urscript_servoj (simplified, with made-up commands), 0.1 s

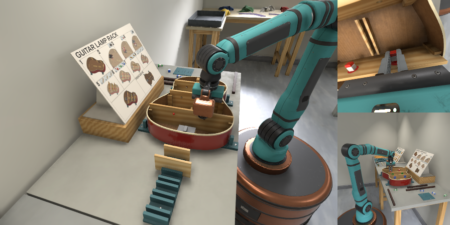R joints -21 -12 118 0 75 -51, 491 160 74, 0 -1 -100, -95 31 0, 15. Camera 635 788 549, 0 -80 -60, -100 1 -2
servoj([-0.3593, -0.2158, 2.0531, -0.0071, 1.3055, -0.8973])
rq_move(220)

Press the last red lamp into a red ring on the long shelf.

servoj([-0.3702, -0.2089, 2.0473, -0.0059, 1.3044, -0.8863])
rq_move(236)
